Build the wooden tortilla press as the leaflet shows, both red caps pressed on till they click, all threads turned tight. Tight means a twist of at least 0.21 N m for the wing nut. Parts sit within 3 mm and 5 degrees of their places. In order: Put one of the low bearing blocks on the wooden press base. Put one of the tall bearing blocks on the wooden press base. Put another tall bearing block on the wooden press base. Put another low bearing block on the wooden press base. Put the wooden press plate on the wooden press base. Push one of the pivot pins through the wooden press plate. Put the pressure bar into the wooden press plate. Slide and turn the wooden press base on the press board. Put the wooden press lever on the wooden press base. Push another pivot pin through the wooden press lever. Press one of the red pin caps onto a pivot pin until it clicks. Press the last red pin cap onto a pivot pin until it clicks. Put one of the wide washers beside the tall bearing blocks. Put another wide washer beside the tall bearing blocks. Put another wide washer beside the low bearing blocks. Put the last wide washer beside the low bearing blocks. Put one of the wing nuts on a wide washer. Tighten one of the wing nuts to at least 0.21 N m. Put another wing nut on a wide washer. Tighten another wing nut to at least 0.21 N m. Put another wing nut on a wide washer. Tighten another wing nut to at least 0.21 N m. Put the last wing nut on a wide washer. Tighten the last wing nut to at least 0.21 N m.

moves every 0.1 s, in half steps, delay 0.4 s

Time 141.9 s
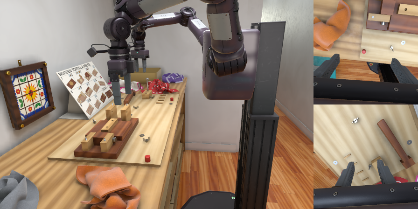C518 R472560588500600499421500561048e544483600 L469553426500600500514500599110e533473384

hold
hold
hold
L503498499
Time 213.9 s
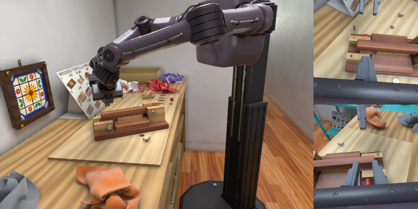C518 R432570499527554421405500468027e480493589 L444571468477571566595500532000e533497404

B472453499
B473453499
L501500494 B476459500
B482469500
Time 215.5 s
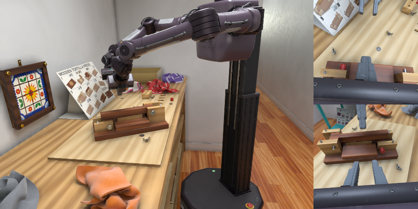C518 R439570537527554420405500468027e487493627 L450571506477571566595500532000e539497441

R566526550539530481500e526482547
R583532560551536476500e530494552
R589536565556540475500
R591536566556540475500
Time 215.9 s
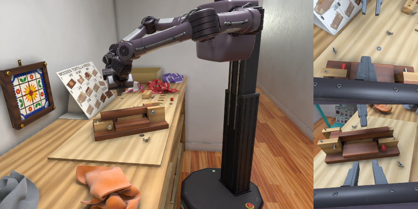C518 R440571538526557422405502470027e487492628 L450571505477571567595500532000e539497441

R591536566556540475500
R593536567557540473500
R593534570557540473500e497508498 L503498499
R595532571557540473500e490512490
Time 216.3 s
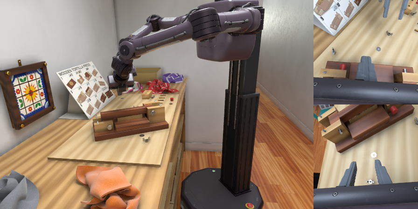C518 R459579552518580443404526506038e495489640 L450571506477571566595500532000e539497441

R598532570557542473500e482506478
R597530568556542475500e478502471
R598528566555540472500
R596526565554540474500
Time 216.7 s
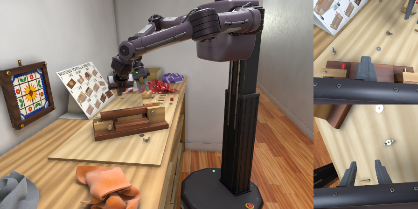C518 R478587567522594473418533546038e498489644 L450571506477571567595500532000e539497441

R591524559551536476500e474514464
R577518551544530479500e475512467
R553510535531522486500e483512477
R535506520518514492500
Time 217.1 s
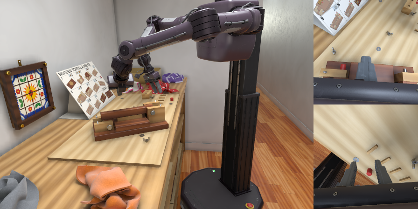C518 R497593580536593500440523577038e495490640 L450571506477571566595500532000e539497441

R518502508507506495500
hold
hold
hold
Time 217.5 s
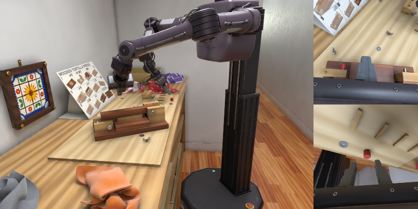C518 R513597592552583519463501593038e491494635 L450571506477571566595500532000e539497441

hold
R508522502
R515544506
R518550508
R519544507
R514526504
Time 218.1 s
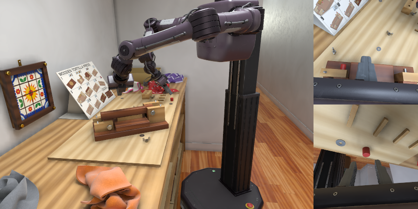C518 R515597592554582520464500593038e491494635 L450571506477571566595500532000e539497441

R506508501
hold
R503498499502500501462
hold
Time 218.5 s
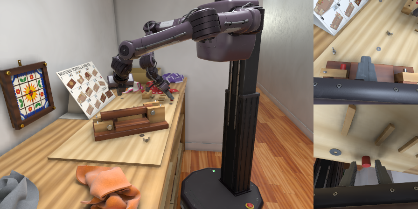C518 R518607594554582520464500593038e490500633 L450571506477571566595500532000e539497441

hold
hold
hold
hold
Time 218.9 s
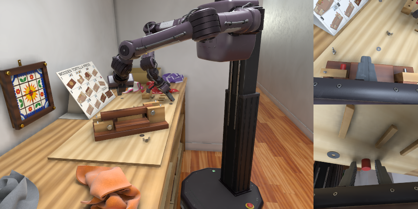C518 R518609594554582521464500593038e490500632 L450571506477571566595500532000e539497441

hold
hold
hold
hold
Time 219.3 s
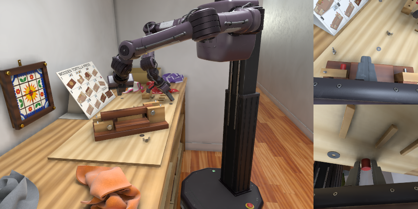C518 R518609594554582521464500593023e490500632 L450571506477571566595500532000e539497441

hold
hold
R500500500
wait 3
R502482501 L522498490
R501462498497500501500 L548498477
R499446490494496503500 L573498461
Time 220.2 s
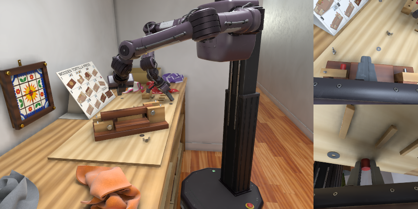C518 R518609594554582521464500593019e490500632 L450571506477571566595500532000e539497441

R491442479487490506500e509466517 L592498452
R475458460474478513500 L602498448
R461480440459468518500 L600500447
R450492430450462522500 L596504449
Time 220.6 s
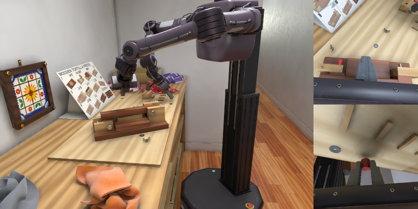C518 R518605594553582520464500593019e491498634 L454571503477571566595500532000e543497437

R448494426449460524500 L590508452
R449494424448460526500e517508523 L573528466
R450494423447462525500e522514526 L552554477e530516492
R449492424447462525500 L528574488e497522501
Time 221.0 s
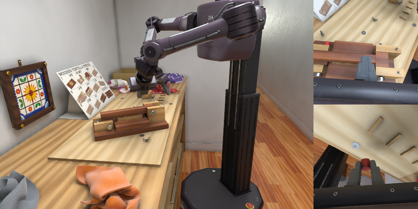C518 R512596586543590511450514585019e493493639 L475571492477571566594500533000e561496424

R449490424447460525500 L507580495502500501500e482524508
R450490423447460525500 L503566499e477528508
R453488422447460525500 L502540501500500500500e484518507
R455488426447460525500 L502516501
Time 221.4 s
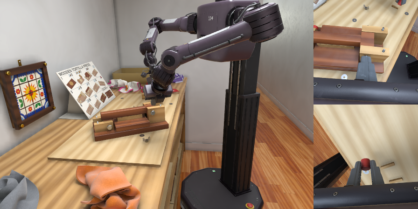C518 R499595567525595481421531552019e497494644 L492580484477571567595500532000e575498418

R457486427447460525500
R458486425445460524500
R460486426448462523500
R470492427457468519500
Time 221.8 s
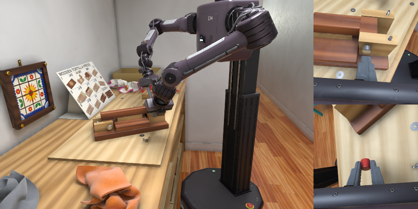C518 R489593552519587455406529517019e499495646 L492592484477570567595500532000e572502420

R485500434467476513500
R502506448482488508500
R509508464
R510506483
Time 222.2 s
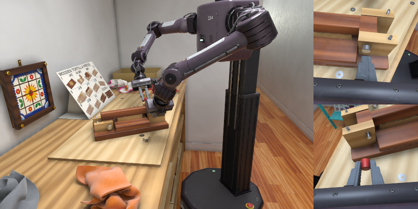C518 R480590535523567430403511479019e495500641 L492592484477571567595500532000e572503420

R505502496500500500500
hold
hold
hold
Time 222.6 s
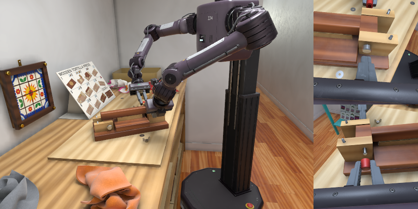C518 R478591523527558423405500467019e491504633 L492592484477571567595500532000e572503420

hold
R502498504 L502500501
hold
hold
hold
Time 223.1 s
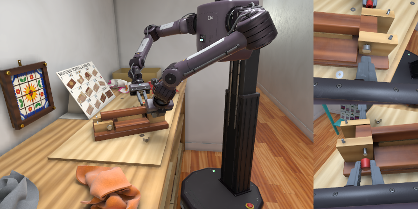C518 R478591523527558423405500467019e490505632 L492592484477571567595500532000e572503420

R502498492 L500498504
R504498486 L498500508
R506500485 L498500511
R507500488 L498500511
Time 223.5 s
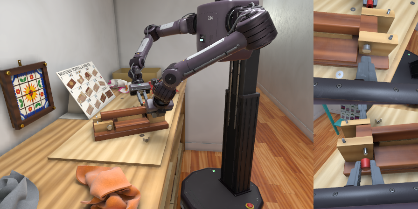C518 R478591523527558423405500467019e490505633 L492592484477571567595500532000e572503420

R506498490
R506498490
R508498486
R508498486
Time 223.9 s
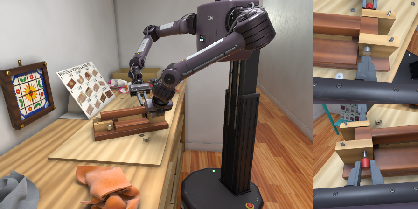C518 R479591520527558423405500467019e490505631 L491592485477571567595500532000e571503420

R507500488
hold
R502500501500502500500
hold
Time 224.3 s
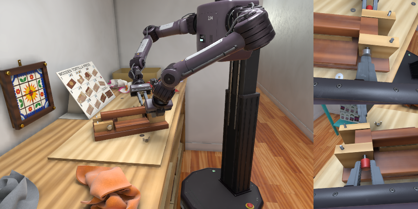C518 R480591518527558423405500468019e489506630 L491593485477571567595500533000e571503420

hold
R503500499
R503500495 L501500503
R504500493 L499500506
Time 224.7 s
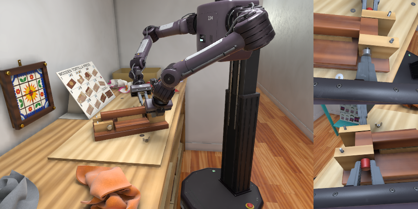C518 R480591517526557422405500468019e489506629 L491593486477571567595500532000e571503420

R505500491 L499498509
R505500491 L498496511
R507500488 L498496515
R509500484 L496498519
R508500482 L494498522
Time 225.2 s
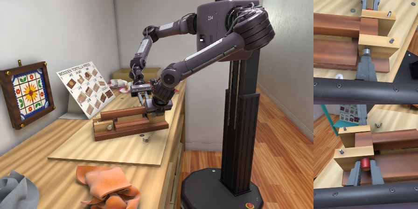C518 R481591516526558423405500468019e489506628 L491593486477571567595500533000e571503420

hold
L497496521
R508500486 L499496518
R507500492 L500496512
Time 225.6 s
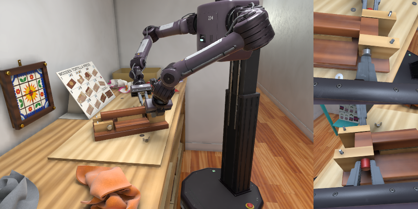C518 R481591516526558423405500469019e488506628 L491593486477571566594500533000e570503421

R504500498 L501496505
R503500502 L503496502
R501500505 L504498498
R500500507 L504498493
R500500507 L506498490
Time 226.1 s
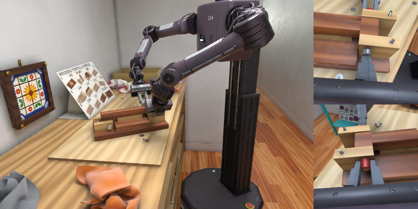C518 R480591516526558423405500468019e488506628 L491593486477572566594500533000e570503421

R500500507 L505498491
hold
L503500499
hold
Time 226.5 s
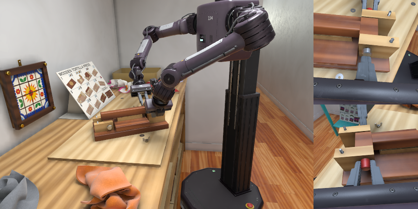C518 R480591517526557422405500468019e489506629 L491593485477571567595500532000e571503420

hold
R498500508 L500498504
R495500516 L499498509
R496498519 L498498511
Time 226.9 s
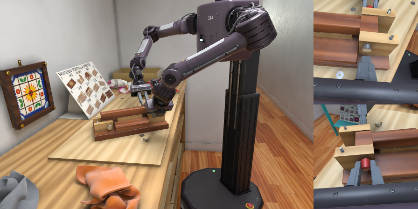C518 R480591517526557422405500468019e489506629 L491592484477570567595500532000e572503420

R497498517e499492502 L498498511
R499500506
R503498495
R508498486
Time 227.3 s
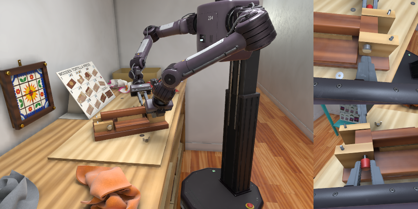C518 R480591519526557422405500468019e489506630 L491593485477570567595500532000e572503420

R509498484
R508498486 L502500501
R506498490
R505498491
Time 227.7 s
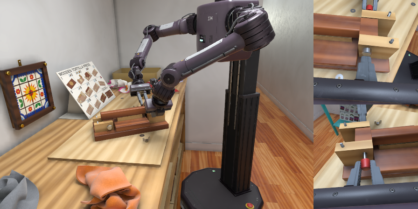C518 R479591520526558423405500468019e489505630 L491592486477571567595500532000e571504420

hold
hold
R506500494
R503500495
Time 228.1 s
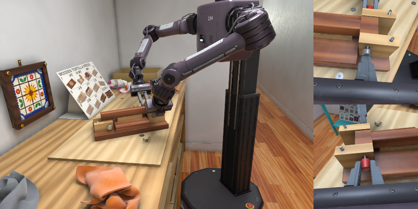C518 R480591518526558423405500468019e489505629 L491593485477571567594500533000e571504420

R504500493 L500498507
R505500491 L498498511
R507500488 L496498514
R509500484 L496496519
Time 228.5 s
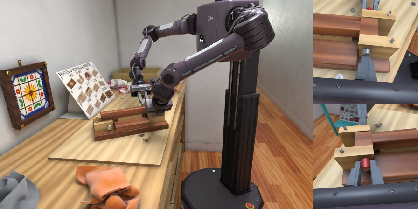C518 R480591516526558423405500468019e488506628 L491593486477571567595500532000e571504420

R509500480 L494496522
R511500476 L494496527
hold
L495494525
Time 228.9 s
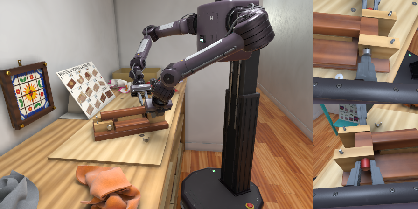C518 R480591516526558423405500468019e488506628 L491593486477571566594500533000e571504420

R509500484 L496494519
R508500491 L500494512
R505500496 L501496505
R503500502 L503498499
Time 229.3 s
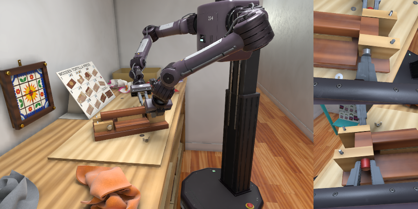C518 R480591516526559423405500468019e488506627 L491593486477572565594500534000e570504421

R501500505 L503498495
R500500507 L505498491
R500500507 L505498491
R500500507 L504498493
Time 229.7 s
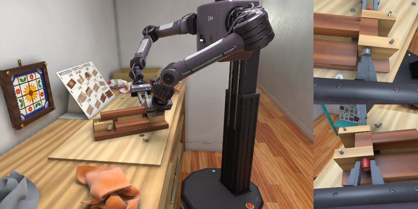C518 R480591516526558423405500468019e488506628 L491593486477571566595500533000e571504420

L504498498
hold
hold
hold
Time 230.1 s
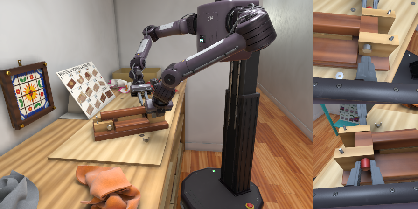C518 R480591517526558423405500468019e489506629 L491593484477570567595500532000e572504420

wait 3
L501498503
hold
hold
R502500501500500500517
R504500498
hold
hold
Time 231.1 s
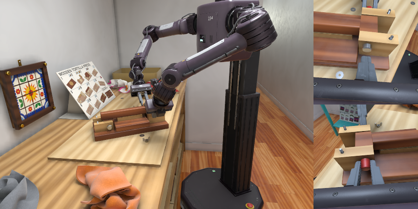C518 R480591517526557422405500468019e489506629 L491593484477570567595500532000e572504420

hold
hold
hold
hold
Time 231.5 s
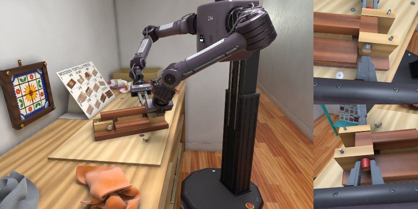C518 R480591516526558422405500468020e489506628 L491592484477571567595500532000e572504420

R496488514 L506486490
R491476532 L510474475500500500540e510480494
R483470553503502502500 L516460456497500498500
R476470569508502502500 L522452441489500496500
R463486585516508505500 L525454420474500492500
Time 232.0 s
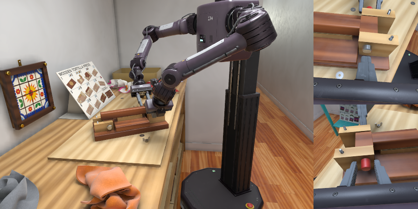C518 R481591516526558423405500468036e488506628 L491592484477571567595500532000e572504420

R452506595524512507500 L525464404461500487500
R449518600528514507500e517472526 L525468397456500484500
R448520602528516507500 L527470393453500482500
R448520602531516506500 L528468391451502481500e479452509
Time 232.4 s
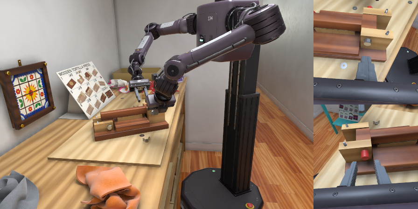C518 R477586527525560424405500469036e492501636 L494585475478573564595500533000e578498418

R450520603532514505500 L527466393450502483500e475454511
R448518602532514505500e508498509 L524468403455500486500e478462510
R450518603532516505500e506500506 L522474418464500486500
R450518603530516504500 L517482443474500489500
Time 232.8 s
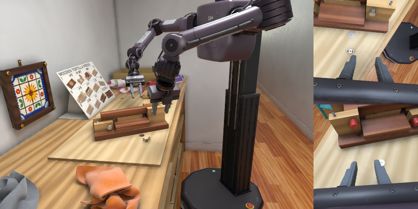C518 R467588545515573433402500478036e498495644 L499578456485589543594500533040e580489417

R449518604531516502500 L510488467482500494500
R452518604532516500500 L505494484490500497500
R450516603532516500500 L503498495
R452516604532516500500
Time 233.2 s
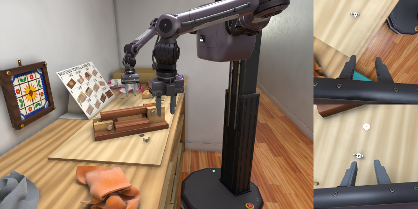C518 R454593571504588453400500491036e501494648 L504571432497600508595500532040e578481419

R455516601532514500500
R460512590529512498500
R466510575524512498500
R476506553517508498500e479514472
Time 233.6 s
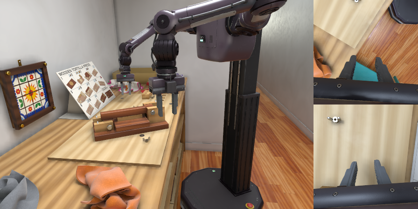C518 R443597594500597474400500504036e499493646 L505569427500600500595500533040e576479420

R486502531510504499500e486514480
R496502514
R502500504502502501500
hold
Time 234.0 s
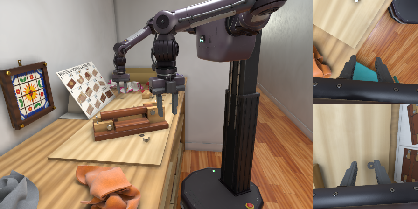C518 R433600614500600495401500514036e495493640 L505569427500600500595500533040e576479420

hold
hold
hold
L503500499
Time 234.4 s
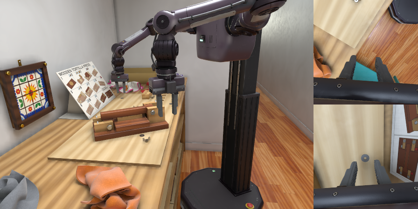C518 R431601618500600500401500516036e494495639 L505569427500600500595500533040e576479420

R504498498 L504500498
L504500498
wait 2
R504526500
R504550500
